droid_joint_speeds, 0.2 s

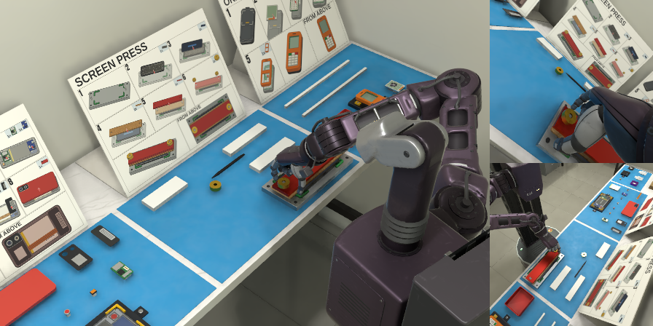R joints 107 53 -117 127 54 -58 74, 470 -136 52, 0 0 -100, 97 22 0, 37, tips 12 6 104, 12 75 105, 5 36 62, -8 34 56, -17 33 50. Torso joints 548. Base. Camera -381 608 1105, 61 -44 -66, -59 -81 0

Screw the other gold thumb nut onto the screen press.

[0.00, 0.00, 0.00, 0.00, 0.00, 0.00, 0.00, 0.56, 0.000, 0.000, 0.000, 0.002, -0.005, 0.000, 0.000, 0.000, 0.000, 0.000, 0.000, 0.000, 0.000, 0.000, 0.000, 0.000, 0.000, 0.000, 0.00]
